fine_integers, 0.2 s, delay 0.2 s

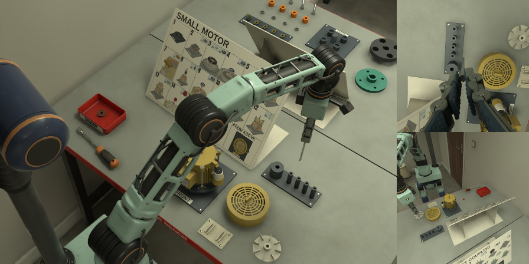R 626 -118 329, 1 -1 -100, -91 -42 -1, 9. Base. Camera -235 -498 1458, 45 42 -78, 69 -72 1
62632,-11777,32886,26433,-16974,174,875,0,0,0

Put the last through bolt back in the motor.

55743,-1967,33411,28179,-13780,97,4,-4,1,0
